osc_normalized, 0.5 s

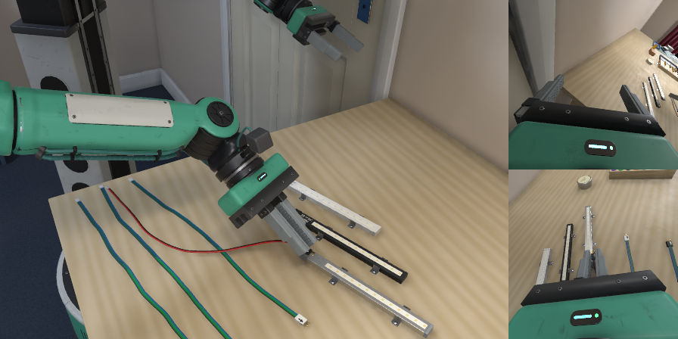R 452 -427 45, 73 -36 -58, -45 -90 -1, 9. L 478 47 128, 83 -41 -39, -35 -91 21, 110. Camera 479 -901 538, -16 77 -61, 98 20 0

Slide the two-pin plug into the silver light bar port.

[-0.138, 0.181, -0.088, 0.004, 0.005, -0.097, 1.00, -0.001, 0.003, 0.001, 0.000, 0.000, 0.000, -1.00]
